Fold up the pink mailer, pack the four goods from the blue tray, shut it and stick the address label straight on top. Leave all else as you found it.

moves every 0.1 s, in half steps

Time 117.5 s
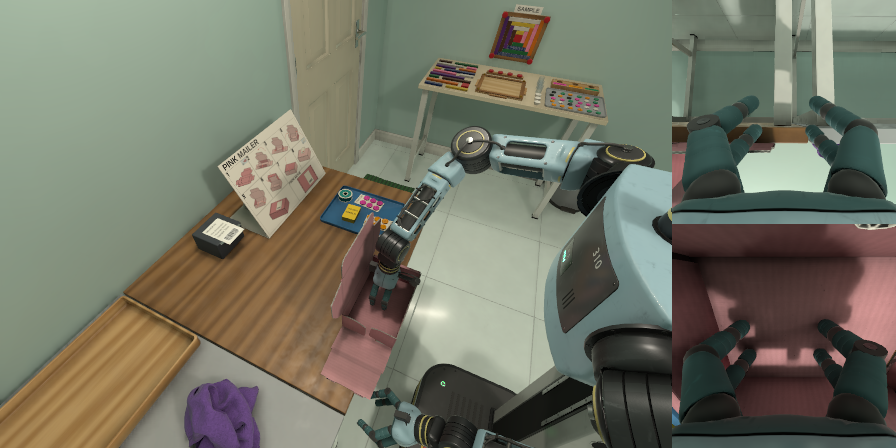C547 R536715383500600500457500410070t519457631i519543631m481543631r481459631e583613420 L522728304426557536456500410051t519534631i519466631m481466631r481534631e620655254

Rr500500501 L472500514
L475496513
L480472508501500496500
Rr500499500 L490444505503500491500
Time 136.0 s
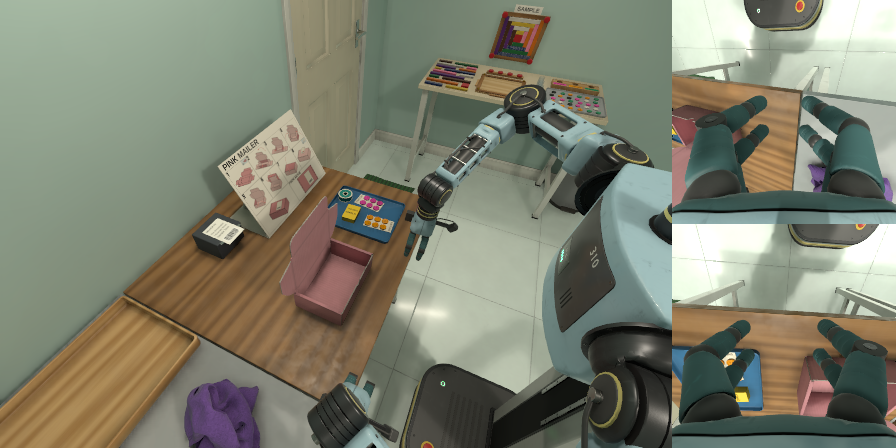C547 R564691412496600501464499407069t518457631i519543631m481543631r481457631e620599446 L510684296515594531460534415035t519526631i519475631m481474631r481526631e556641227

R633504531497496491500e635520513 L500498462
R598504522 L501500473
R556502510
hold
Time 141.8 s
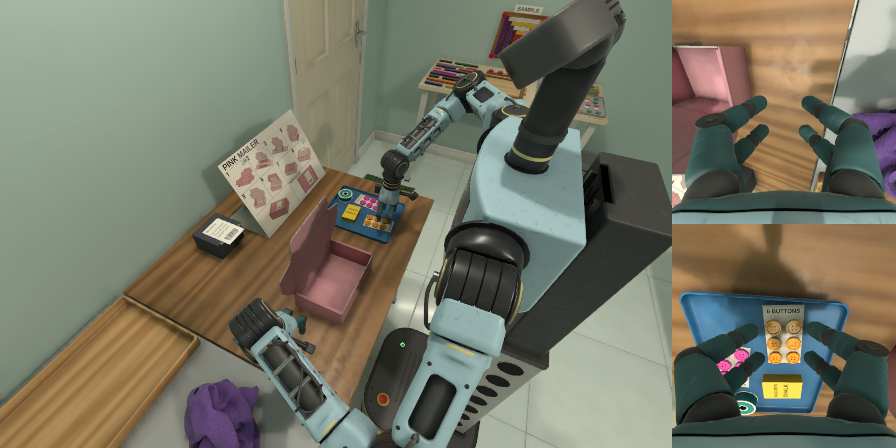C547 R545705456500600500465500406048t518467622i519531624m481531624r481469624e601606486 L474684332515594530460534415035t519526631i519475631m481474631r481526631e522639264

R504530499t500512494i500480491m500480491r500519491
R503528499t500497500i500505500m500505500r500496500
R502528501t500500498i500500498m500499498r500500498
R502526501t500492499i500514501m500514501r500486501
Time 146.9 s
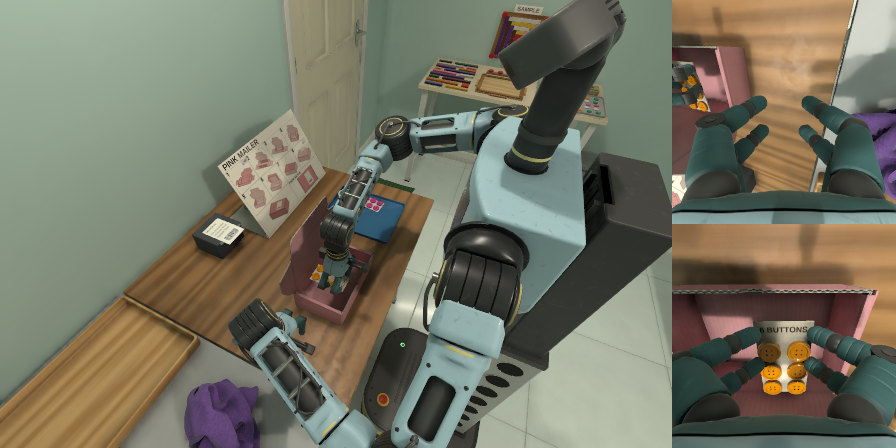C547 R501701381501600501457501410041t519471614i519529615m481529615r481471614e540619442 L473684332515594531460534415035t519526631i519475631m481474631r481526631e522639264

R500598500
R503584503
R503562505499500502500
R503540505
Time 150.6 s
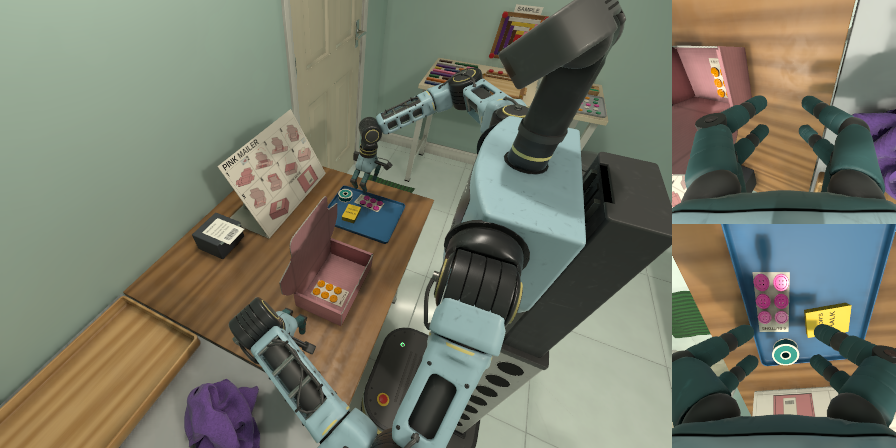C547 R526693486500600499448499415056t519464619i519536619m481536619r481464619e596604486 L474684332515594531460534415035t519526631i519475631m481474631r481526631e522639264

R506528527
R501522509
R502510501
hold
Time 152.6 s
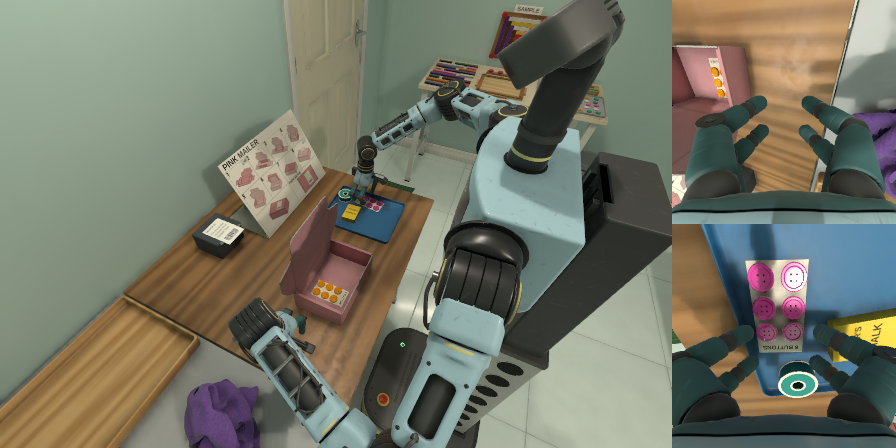C547 R526713488501600499447500415055t519464618i519535618m481535618r481465618e587612484 L473684332515594530460534415035t519526631i519475631m481474631r481526631e522639264

R503530499
R501522496
R498514493
R496506492r500499501
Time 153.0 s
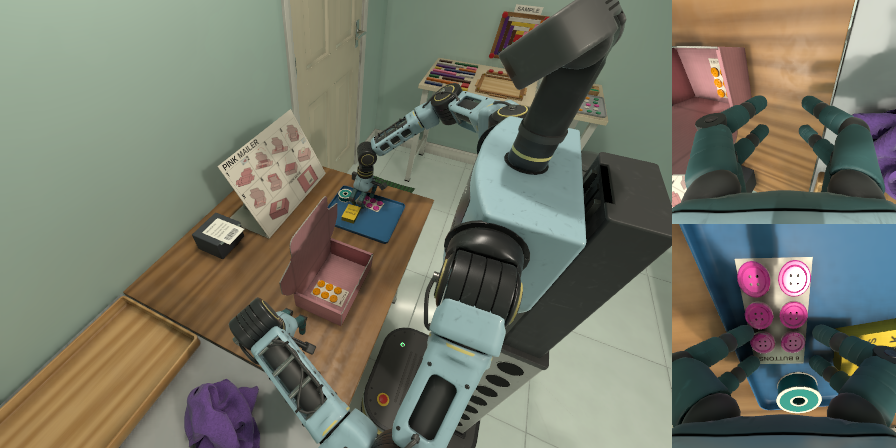C547 R526717488500600500447500415054t519464618i519535618m481535618r481465617e585614483 L474684332515594531460534415035t519526631i519475631m481474631r481526631e522639264

R498500493i500501501r500498501
R499492496
R502486501i500502501
R503482503
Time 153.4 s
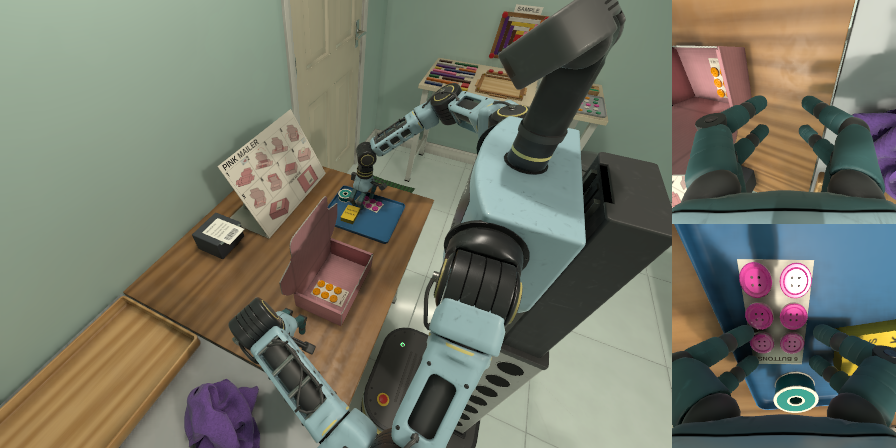C547 R525717487500600500447500415055t519464618i519536618m481535618r481464618e585614483 L473684332515594530460534415035t519526631i519475631m481474631r481526631e522639264

R503484503i500501500
Ri500499500
Ri500499500
hold
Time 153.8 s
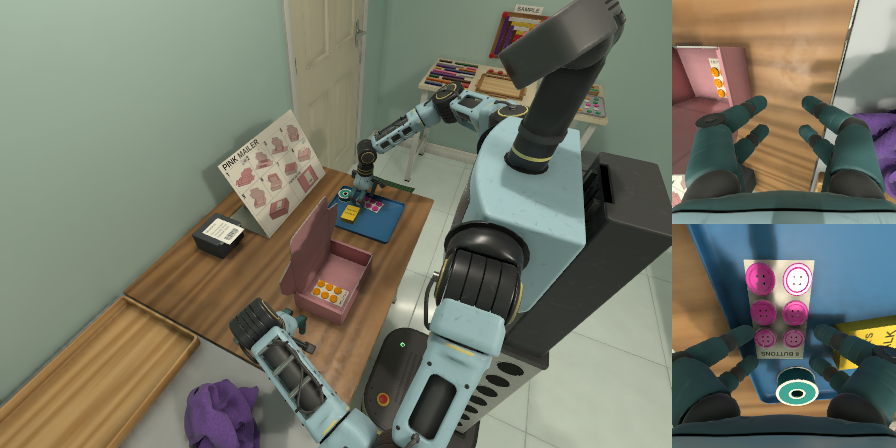C547 R525715488500600500447500416056t519464618i519536619m481535618r481464618e586613484 L474684332515594530460534415035t519526631i519475631m481474631r481526631e522639264

hold
R503506503500502500500
R506512508500504500500
R506516508
R503516505
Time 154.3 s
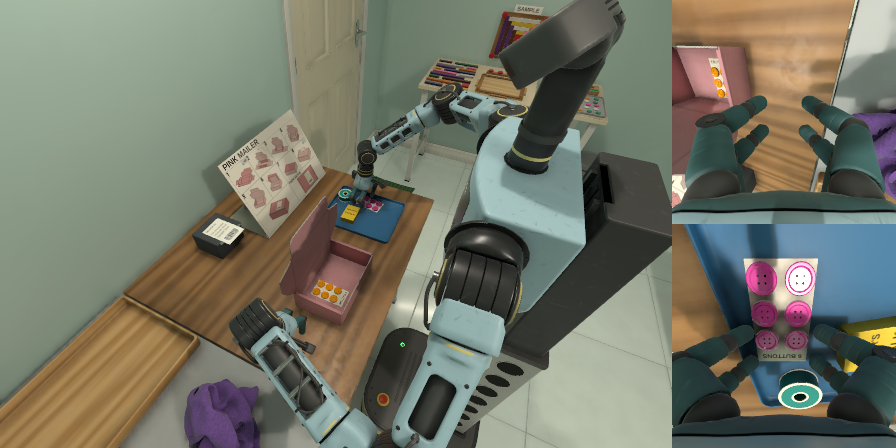C547 R526716489500600500445500416055t519464618i519536619m481535618r481465618e586614483 L474684332515594531460534415035t519526631i519475631m481474631r481526631e522639264

R504512501r500499500
hold
hold
R504506501t500508495i500493495m500493495r500506495
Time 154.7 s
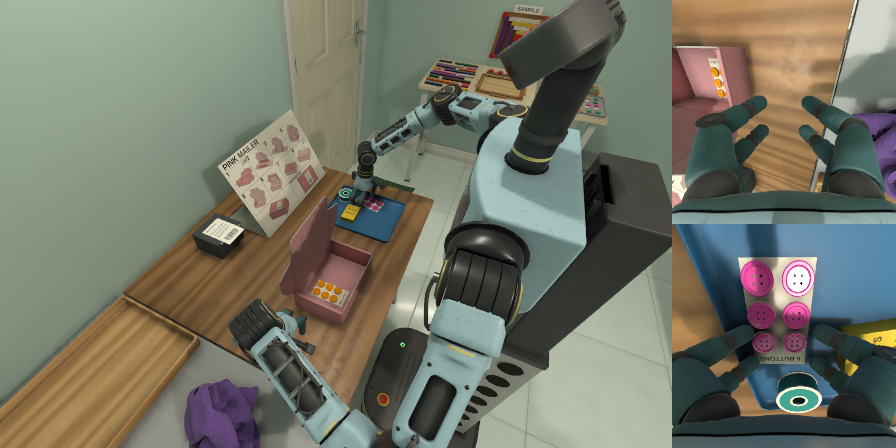C547 R526717489500600500445500416055t519464618i519536618m481535618r481465618e586615483 L474684332515594531460534415035t519526631i519475631m481474631r481526631e522639264

Rt500509498i500488497m500488497r500512497
R502506501t500516494i500476490m500476490r500524490
R503504499t500517491i500474485m500474485r500526485
Rt500514492i500479488m500478487r500522487
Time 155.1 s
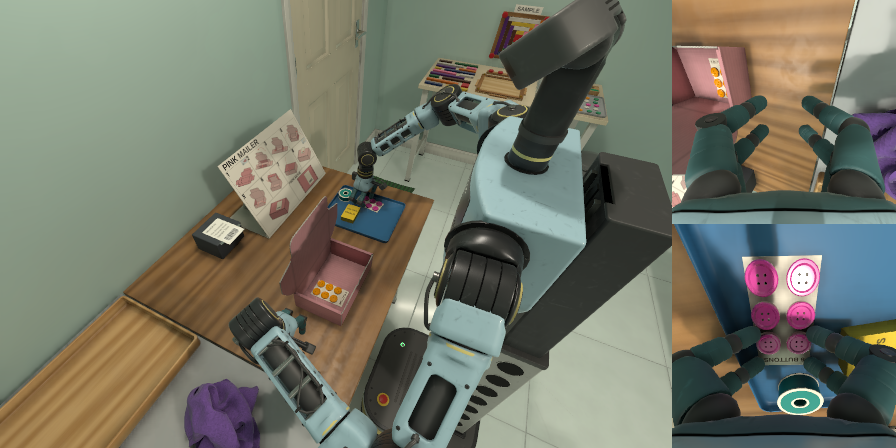C547 R526718489500600500445500416041t519471615i519528615m481529615r481471615e585615483 L474684332515594531460534415035t519526631i519475631m481474631r481526631e522639264

Rt500513493i500481490m500480489r500520489
Rt500511495i500483492m500482491r500518491
Rt500510495i500485493m500484492r500516492
Rt500509496i500486494m500485493r500515493
Ri500487495m500486494r500514494
R502500501t500508497i500488495m500487494r500513494
R502492501i500489495
R502482501t500507497i500489496m500488495r500512495
R503470499
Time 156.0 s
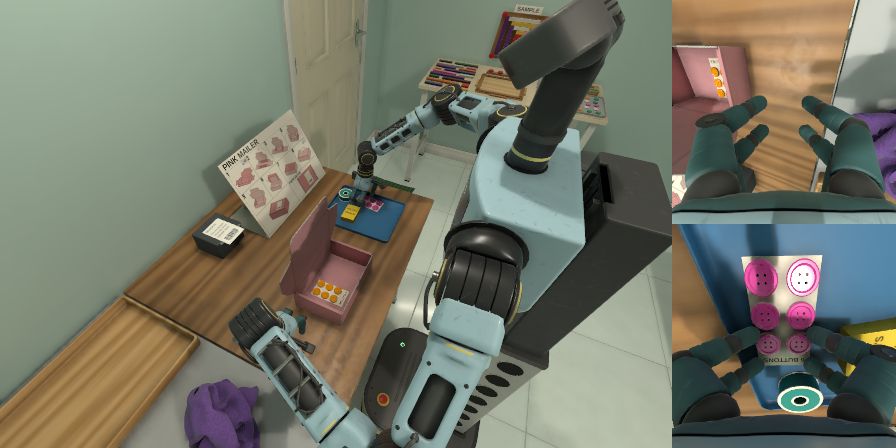C547 R526717489500600500445500416041t519471615i519528615m481529615r481471615e586615483 L473684332515594530460534415035t519526631i519475631m481474631r481526631e522639264

R503444499
R501410498i500490496e529458514
R499384489e537448514
R497376472e536448512
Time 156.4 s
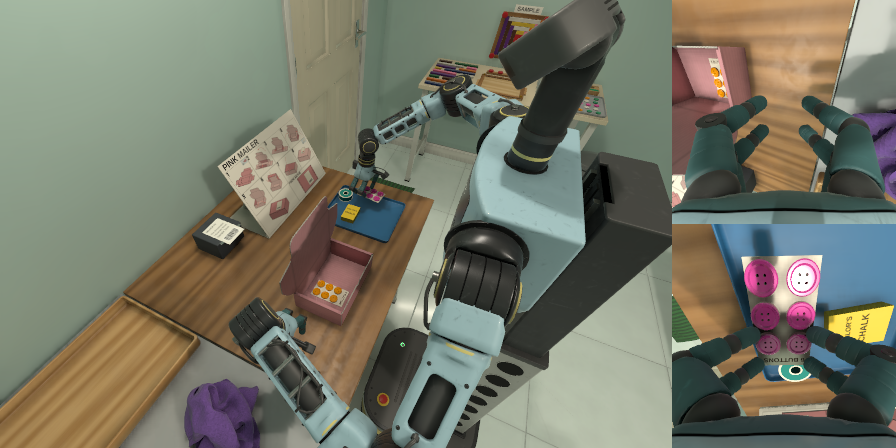C547 R526703489500600500445500416041t519471615i519528615m481529615r481471615e591609485 L474684332515594530460534415035t519526631i519475631m481474631r481526631e522639264

R495396439498498499500e523460508
R491432406
R488466378499496497500
R486484365499494497500
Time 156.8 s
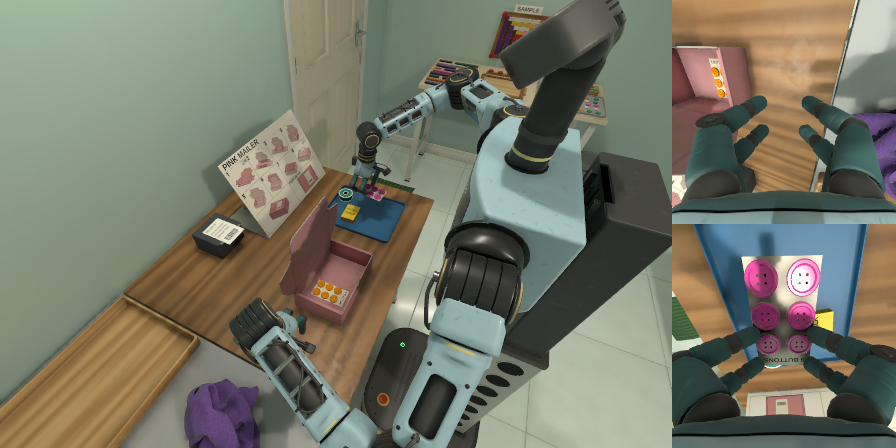C547 R524692474500600500446500416041t519471614i519528615m481529615r481471615e593604486 L474684332515594530460534415035t519526631i519475631m481474631r481526631e522639264

R484492358
R486494358498494499500e442502489
R484496358
R481496359497494501500
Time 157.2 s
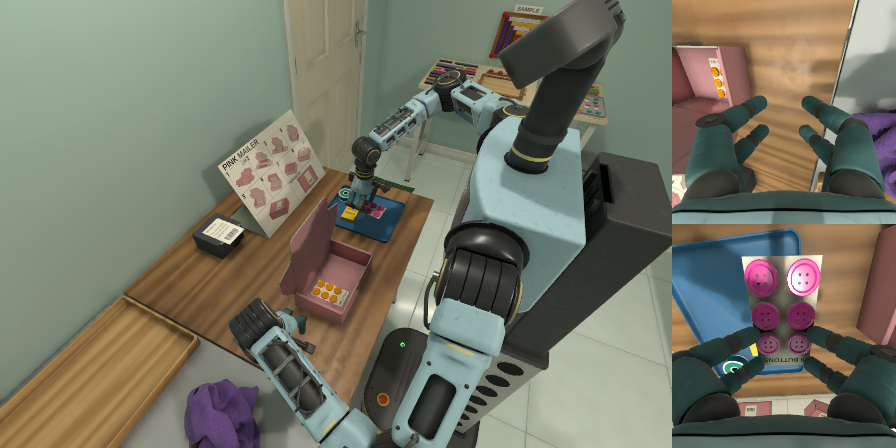C547 R521691450500600500449500414041t519471614i519528615m481529615r481471615e584605485 L474684332515594530460534415035t519526631i519475631m481474631r481526631e522639264

R474498361498494499500
R466500362500492500500
R456500367499492502500e396516446
R446500370499492502500e395518436
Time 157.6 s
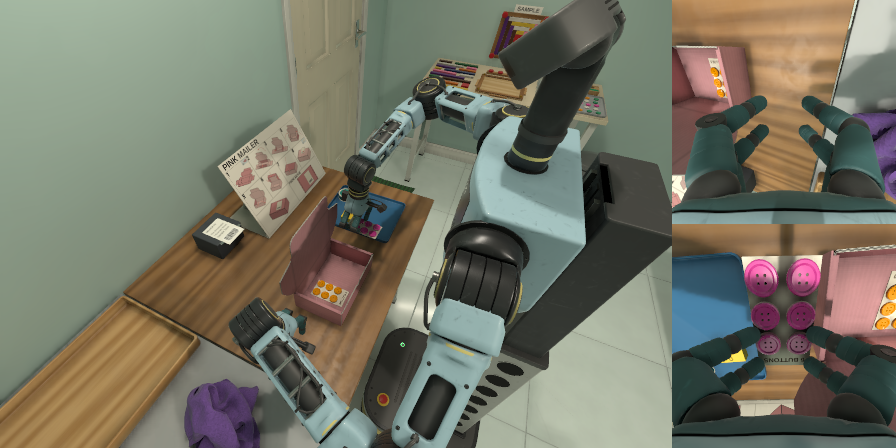C547 R515691428500600501452501412041t519471614i519528615m481529615r481471615e568607478 L474684332515594530460534415035t519526631i519475631m481474631r481526631e522639264

R441500373497494501500e398518426
R437502374497494501500e400518414
R440514383497494501500
R447536400499494502500
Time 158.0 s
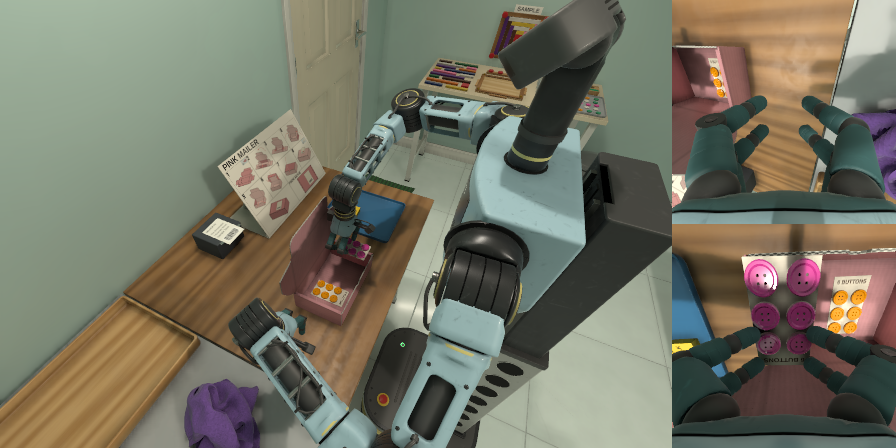C547 R505692408501600500455501411041t519471614i519528615m481529615r481471615e552610465 L473684332515594530460534415035t519526631i519475631m481474631r481526631e522639264

R463564429499494502500
R479588461
R492602485
R501602498t500506498
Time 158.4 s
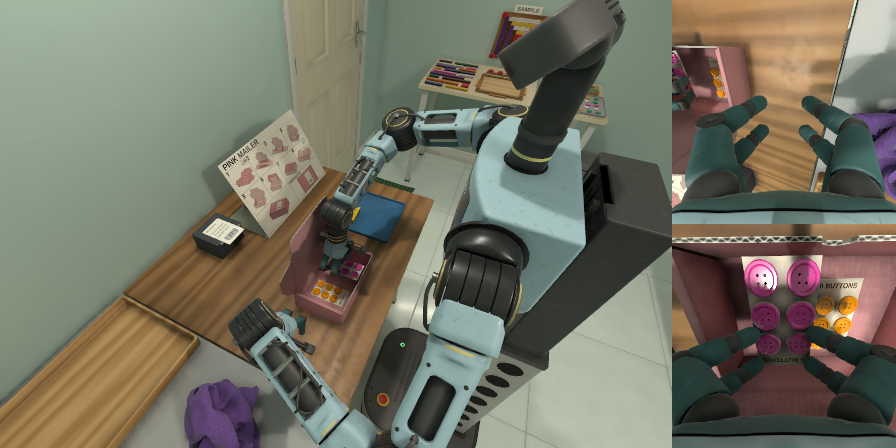C547 R501706400501600500457501410041t519471614i519528615m481529615r481471615e546618454 L473684332515594530460534415035t519526631i519475631m481474631r481526631e522639264

R503588503
R503568503
R503544505
hold
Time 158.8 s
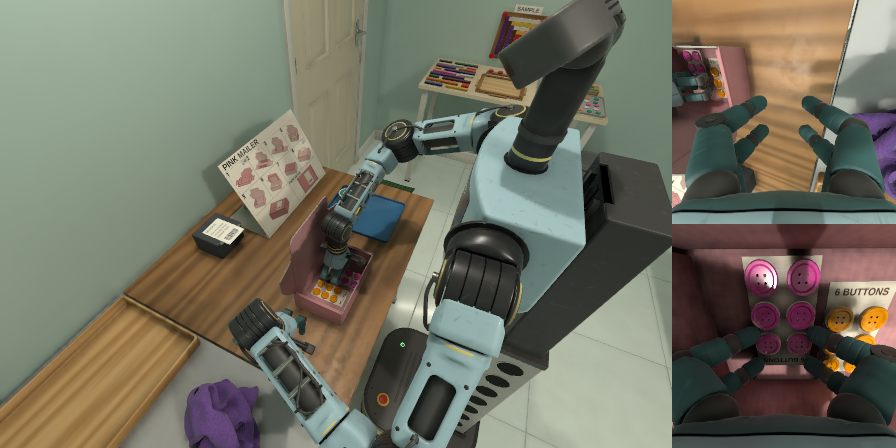C547 R501717400501600500457500410041t519471614i519528615m481529615r481471615e546625450 L473684332515594531460534415035t519526631i519475631m481474631r481526631e522639264

hold
hold
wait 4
R503500503
hold
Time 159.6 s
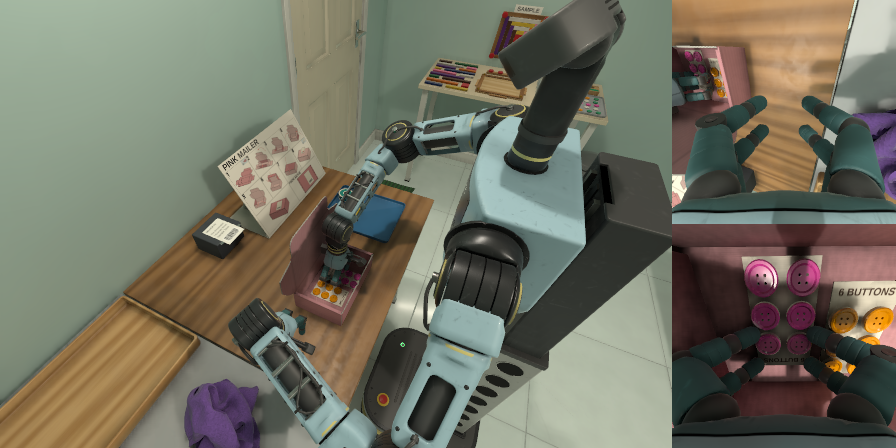C547 R501718401500600500457500410041t519471614i519528615m481529615r481471615e547626450 L473684332515594531460534415035t519526631i519475631m481474631r481526631e522639264

hold
hold
R502476501t500505499i500493498m500491496r500509497e496482507
R502450501t500502500i500497499m500497499r500503499e496468518
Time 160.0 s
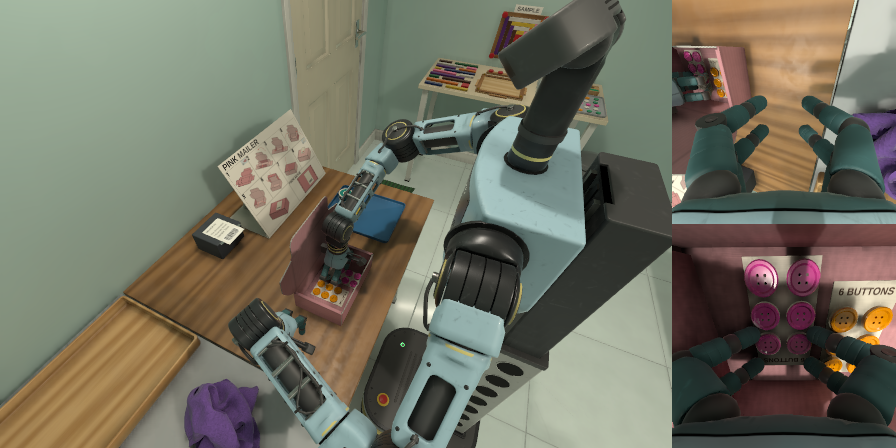C547 R501716401500600500457500410041t519471615i519529615m481529615r481471615e547625450 L473684332515594531460534415035t519526631i519475631m481474631r481526631e522639264

R502412501t500498501i500502501m500502501r500498501e495450528
R504386506t500494504i500505504m500505504r500495504e499440535
R512376521m500506504r500494504e511434550
R526386542t500496503i500505503m500505503e526436561
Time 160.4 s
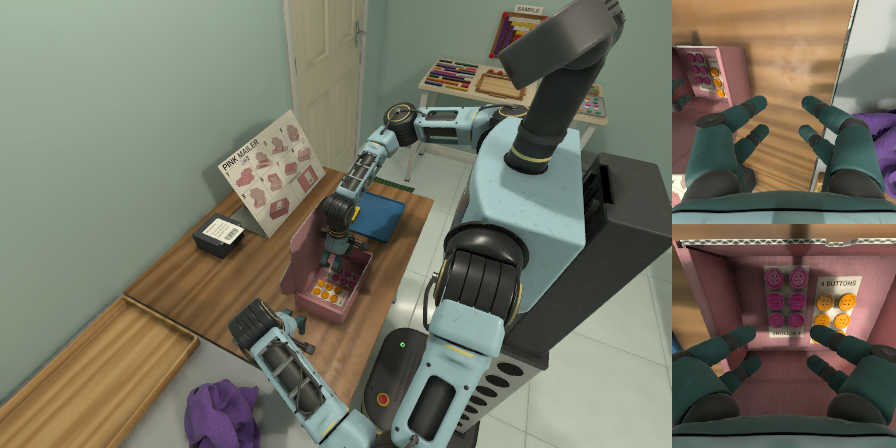C547 R502699402499600500457500410051t519465618i519533618m481533618r481466618e547616456 L473684332515594531460534415035t519526631i519475631m481474631r481526631e522639264

R543422573t500498501i500504501m500503501r500497501e549450575
R559456602499498497500e571460585
R568482619499496497500t500499500m500502500r500498500e589474586
R570492626e599478581
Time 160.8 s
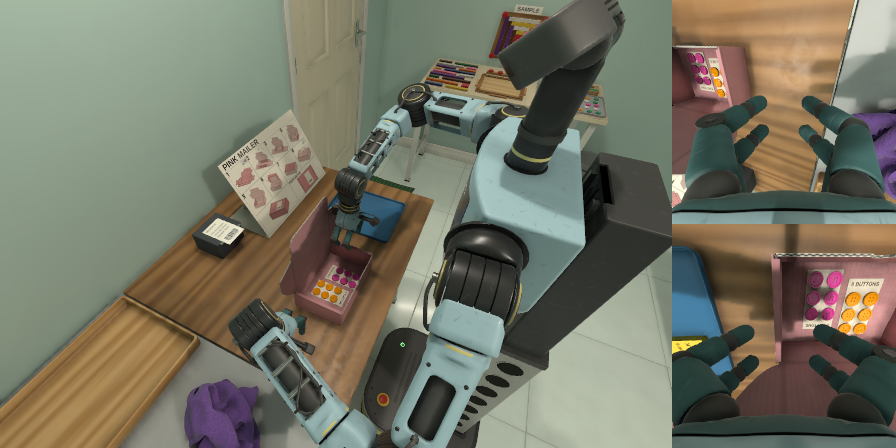C547 R510691418499600499458499409056t519464619i519536619m481536619r481464619e557609470 L473684332515594531460534415035t519526631i519475631m481474631r481526631e522639264

R562496632501496498500e601484569
R550498637e599482558
R531502641501496498500e587486543
R514502644e575484533
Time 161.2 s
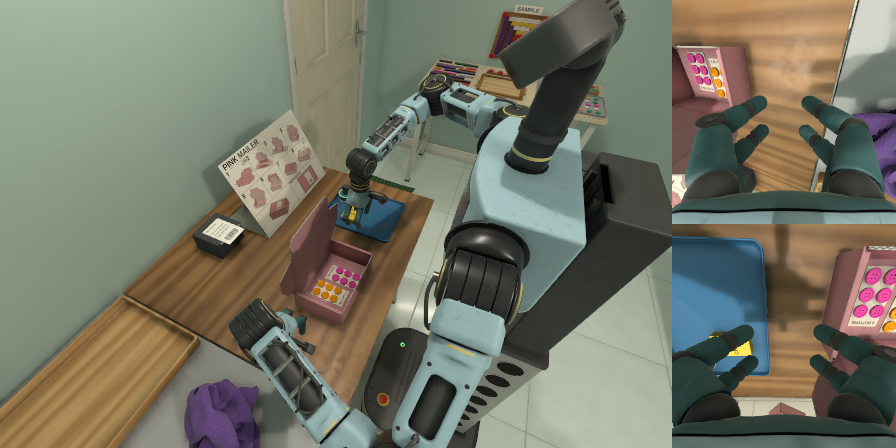C547 R517691441500600499460499408056t519464619i519536619m481536619r481464619e573606481 L474684332515594531460534415035t519526631i519475631m481474631r481526631e522639264

R498504645503496499500
R489506642
R486512624502496501500
R488518601
